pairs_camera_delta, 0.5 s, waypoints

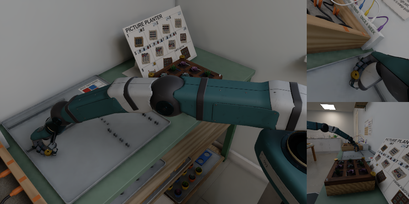R -384 181 891, 1 76 65, -96 -18 23, 28, tips 15 25 124, 24 68 125, 6 68 125. Base. Camera 730, -1 -76 -65

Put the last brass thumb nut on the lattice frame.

position x=+0 y=+0 z=+1 rotation rx=+0.0 ry=+0.0 rz=+0.0 grip=-21 thumb thumb_x=+1 thumb_y=+2 thumb_z=+0 index index_x=+0 index_y=-2 index_z=+0 middle middle_x=+0 middle_y=-7 middle_z=+0 | base forward=+0 left=+0 turn_left=+0.0
